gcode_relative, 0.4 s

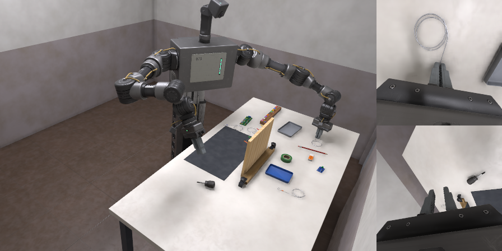R 653 -246 273, 55 23 -80, -78 -19 -59, 22. L 417 706 12, 0 0 -100, -94 -34 0, 3. Base. Camera 1539 -681 1031, -78 32 -54, 35 94 6

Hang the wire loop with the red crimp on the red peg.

T1 G91 G1 X0.0 Y0.0 Z0.0 A0.0 B0.0 C0.0 S22.9
T2 G91 G1 X-0.1 Y-0.5 Z18.4 A-0.1 B-0.2 C0.0 S0.0
